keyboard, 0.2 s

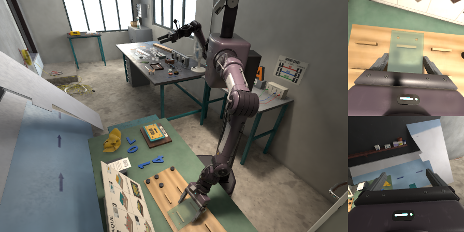R -95 290 1402, -93 29 -21, -22 2 98, 110. L 78 845 442, -47 82 -32, -55 0 83, 95. Base. Camera 878, 1 57 82, 100 -2 0

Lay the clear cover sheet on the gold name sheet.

L> r9 x10
